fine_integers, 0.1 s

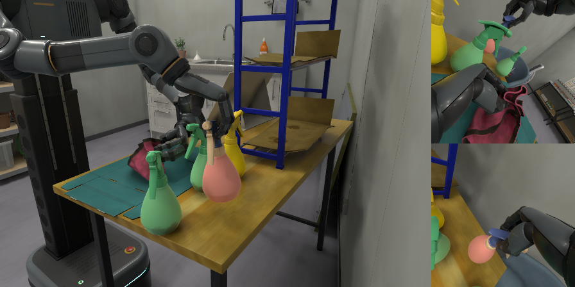R 754 -30 215, 7 7 -99, 85 51 10, 11, tips 16 31 124, 25 59 124, 6 58 124, -13 56 121. L 500 21 95, -24 -95 -22, -97 21 13, 1, tips 13 -30 123, 23 -47 123, 6 -48 125, -12 -45 120. Base. Camera 1148 -535 413, -58 75 -34, 79 61 -1
75403,-2967,21509,15301,27030,1479,1076,1648,3134,12369,2462,5925,12397,560,5796,12417,-1334,5570,12141,49973,2132,9514,12501,-14026,8422,132,1276,-2955,12271,2343,-4651,12344,560,-4823,12490,-1239,-4488,11999,0,0,0

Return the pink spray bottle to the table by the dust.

75222,-2734,18587,16139,27041,19,0,1996,6637,10782,2271,3832,11458,560,4887,12007,-1335,4881,11848,49952,2121,9529,12498,-14024,8419,0,1765,-4503,11850,2236,-3774,11931,560,-4209,12176,-1223,-4484,11984,-1,0,-1
